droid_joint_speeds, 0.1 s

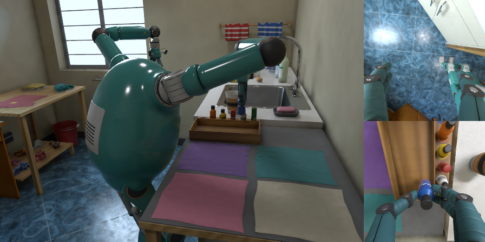R joints 120 73 -86 117 111 -85 24, 411 -179 154, 0 0 -100, 73 69 0, 24, tips 0 -20 145, 12 21 146, -12 22 146. L joints 64 126 -40 115 -58 89 -73, 319 454 206, 0 0 -100, 0 -100 0, 126, tips 0 75 145, 12 -74 147, -12 -74 147. Torso joints 450. Base. Camera -469 -1082 524, 49 80 -35, 84 -54 -4

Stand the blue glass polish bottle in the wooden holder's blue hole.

[0.09, -0.22, 0.08, 0.27, 0.05, 0.08, 0.51, 0.93, 0.000, 0.000, 0.000, 0.000, 0.000, 0.000, 0.000, 0.000, 0.000, 0.00, 0.00, 0.00, 0.00, 0.00, 0.00, -0.01, 0.00, 0.000, 0.000, 0.000, 0.000, 0.000, 0.000, 0.000, 0.000, 0.000, 0.000, 0.000, 0.000, 0.00]
